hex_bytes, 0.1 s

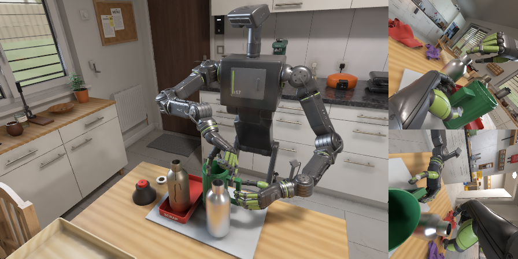R 63 462 587, -24 79 -57, 92 0 -39, 42, tips 15 8 124, 15 85 126, 6 44 74, -10 40 66, -21 39 60. L 144 574 645, -85 14 51, 51 0 86, 50, tips 15 -14 125, 21 -80 125, 3 -79 125, -13 -80 122, -28 -82 110. Base. Camera 703, -2 45 89, 100 5 0

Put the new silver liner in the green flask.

7FB7FE8608008008009FA8008008008008008008008008008008008008008008008008008008008008007A6800800800800800800800800800800800800800800800800800800
